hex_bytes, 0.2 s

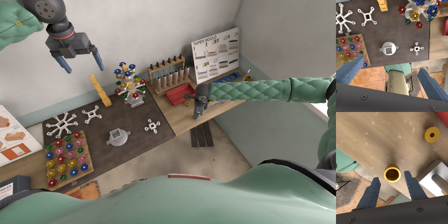R 177 773 463, -1 100 0, 16 0 99, 49. L -311 375 422, 0 100 0, 99 0 12, 110. Base. Camera 839, 0 85 52, 100 0 0

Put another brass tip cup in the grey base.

7F880D8768008008008D7800800800800800800000800800800
